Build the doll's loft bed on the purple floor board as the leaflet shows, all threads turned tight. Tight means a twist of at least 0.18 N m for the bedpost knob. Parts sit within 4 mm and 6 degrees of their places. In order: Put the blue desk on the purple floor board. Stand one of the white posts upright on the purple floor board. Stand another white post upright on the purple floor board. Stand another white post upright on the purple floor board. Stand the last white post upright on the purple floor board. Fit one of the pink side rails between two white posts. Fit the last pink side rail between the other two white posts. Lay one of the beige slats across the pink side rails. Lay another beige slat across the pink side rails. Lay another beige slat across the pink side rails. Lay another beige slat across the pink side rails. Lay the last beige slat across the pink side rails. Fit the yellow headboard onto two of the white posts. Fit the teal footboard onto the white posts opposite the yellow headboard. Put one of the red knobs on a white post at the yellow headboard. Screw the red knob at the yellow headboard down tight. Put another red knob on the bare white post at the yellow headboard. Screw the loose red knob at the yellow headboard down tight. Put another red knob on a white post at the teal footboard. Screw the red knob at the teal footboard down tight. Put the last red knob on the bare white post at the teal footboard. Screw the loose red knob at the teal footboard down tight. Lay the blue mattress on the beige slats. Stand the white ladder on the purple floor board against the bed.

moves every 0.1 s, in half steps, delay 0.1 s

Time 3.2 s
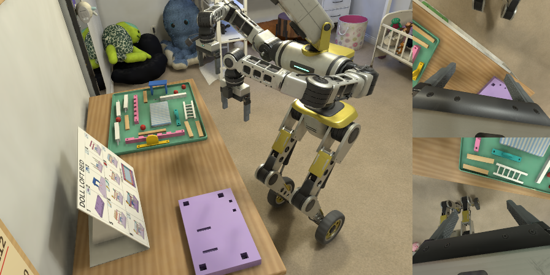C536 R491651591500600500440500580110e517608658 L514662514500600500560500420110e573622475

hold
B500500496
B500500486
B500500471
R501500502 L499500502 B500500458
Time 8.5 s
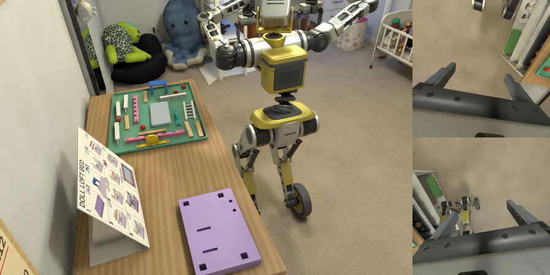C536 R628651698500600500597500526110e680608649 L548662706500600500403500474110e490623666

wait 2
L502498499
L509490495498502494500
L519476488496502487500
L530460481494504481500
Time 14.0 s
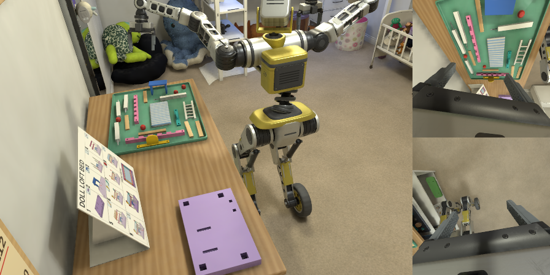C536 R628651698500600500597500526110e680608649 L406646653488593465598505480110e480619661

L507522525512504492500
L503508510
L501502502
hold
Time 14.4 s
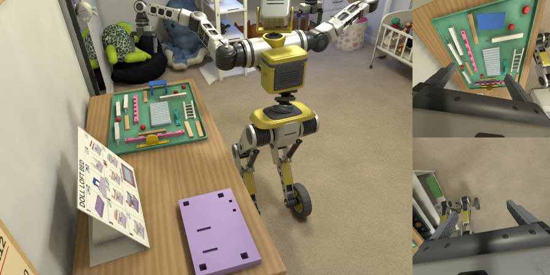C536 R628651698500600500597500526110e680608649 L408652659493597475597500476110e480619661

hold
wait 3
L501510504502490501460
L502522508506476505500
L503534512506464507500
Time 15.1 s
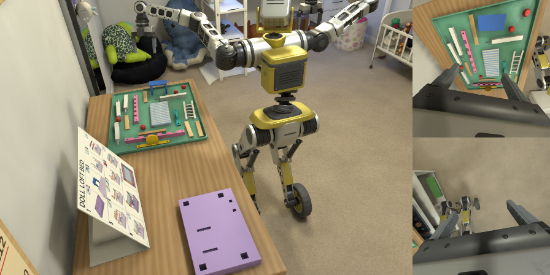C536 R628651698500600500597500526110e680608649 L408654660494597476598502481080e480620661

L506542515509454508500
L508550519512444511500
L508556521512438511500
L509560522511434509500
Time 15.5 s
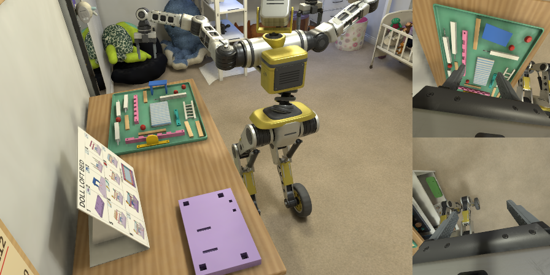C536 R628651698500600500597500526110e680608649 L410664663495598481598509519070e482625663

L509560522511432509500
L508558521513434509500
L508558521512434507500
L509558522512432505500
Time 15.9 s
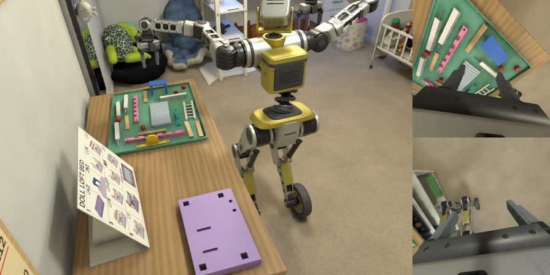C536 R628651698500600500597500526110e680608649 L411677668497599488575511565070e484632665

L509560522511432503500
L508560521509432503500
L508558519509434502500
L507550517509442502500
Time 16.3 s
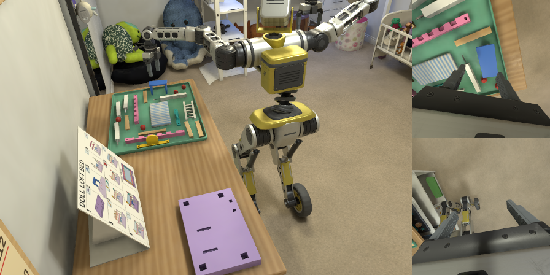C536 R628651698500600500597500526110e680608649 L413688672499600494538506592070e485638666

L505540515508454500500
L504528513506466498500
L502518508502476499500
L503512503502486501500
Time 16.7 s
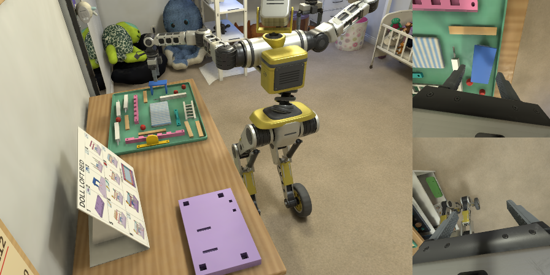C536 R628651698500600500597500526110e680608649 L414698676500600499500501600070e486642666

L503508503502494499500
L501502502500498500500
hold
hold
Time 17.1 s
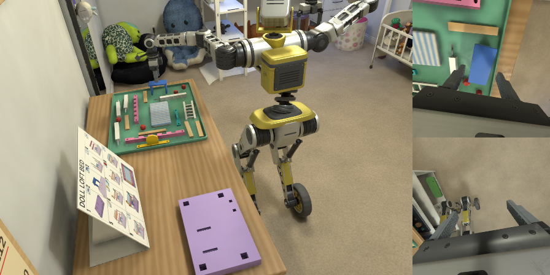C536 R628651698500600500597500526110e680608649 L415699676500600500495500600070e486642667

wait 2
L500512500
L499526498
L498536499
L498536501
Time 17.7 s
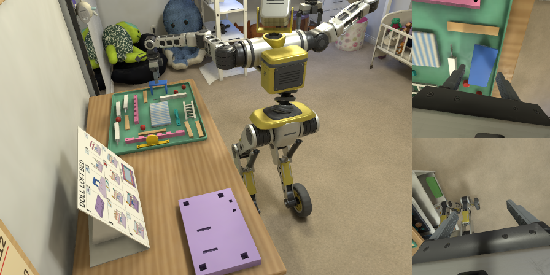C536 R628651698500600500597500526110e680608649 L415702676500600500495500600070e486644667

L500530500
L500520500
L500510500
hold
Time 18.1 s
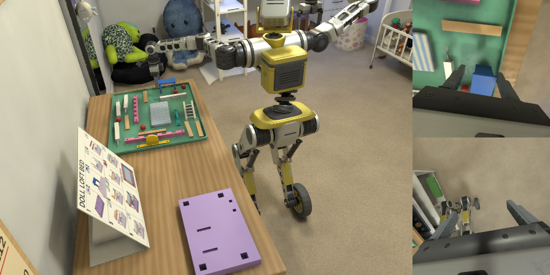C536 R628651698500600500597500526110e680608649 L414708676500600500495500600070e486647666

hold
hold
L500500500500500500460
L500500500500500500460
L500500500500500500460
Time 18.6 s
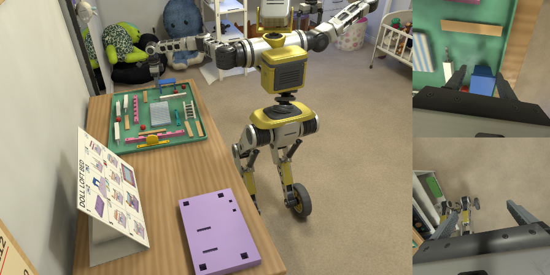C536 R628651698500600500597500526110e680608649 L414709676500600500495500600052e486647666

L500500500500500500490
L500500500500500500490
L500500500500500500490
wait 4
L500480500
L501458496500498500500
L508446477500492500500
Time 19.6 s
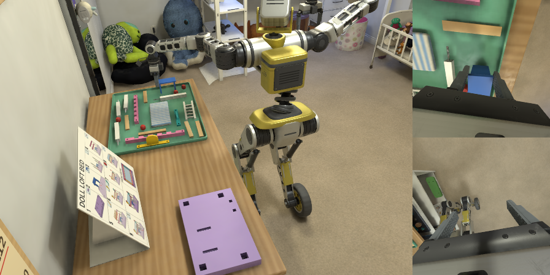C536 R628651698500600500597500526110e680608649 L414706676500600500495500600052e486647666

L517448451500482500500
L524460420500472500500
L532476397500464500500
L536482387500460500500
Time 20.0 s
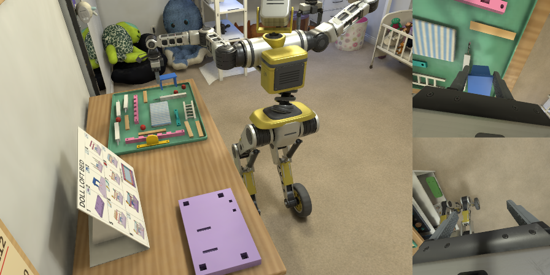C536 R628651698500600500597500526110e680608649 L419696662499600501479499598052e490641668

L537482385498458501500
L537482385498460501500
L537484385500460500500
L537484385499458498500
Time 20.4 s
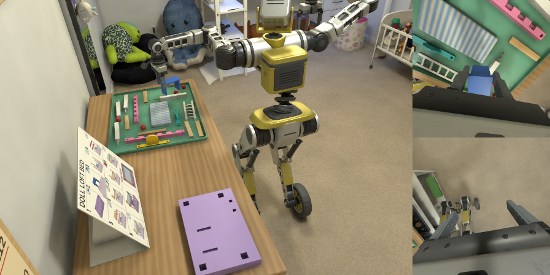C536 R628651698500600500597500526110e680608649 L427692637498600500450498587052e493639669

L534482384499458498500
L528482383500458500500
L524482382500458500500
L511482380500460500500
